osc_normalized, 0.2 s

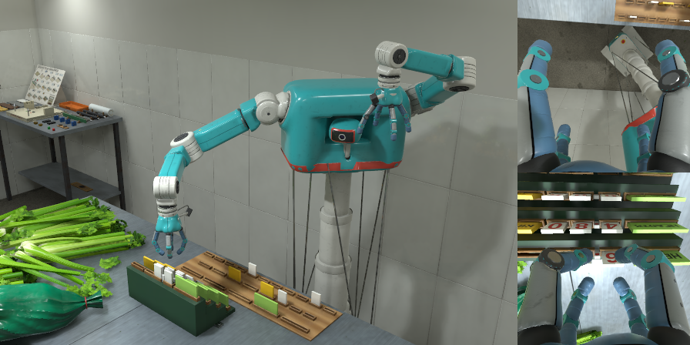R 318 -633 212, 7 1 -100, 100 -5 7, 37, tips 0 -25 123, 25 0 123, 0 25 124, -25 0 123. L 419 -2 621, 0 0 -100, 0 -100 0, 126, tips 0 73 123, 73 0 123, 0 -73 123, -73 0 123. Base. Camera 1857 -574 1063, -92 13 -36, 14 99 1

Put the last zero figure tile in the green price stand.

[0.037, 0.273, -0.063, -0.002, 0.015, 0.000, 0.40, 0.000, 0.000, 0.000, 0.000, 0.000, 0.000, 0.000, 0.000, 0.000, -0.007, 0.000, 0.000, 0.000, 0.000, 0.000, 0.000, 0.000, 0.000, -1.00, 0.000, 0.000, 0.000, 0.000, 0.000, 0.000, 0.000, 0.000, 0.000, 0.000, 0.000, 0.000, 0.000, 0.000, 0.000]
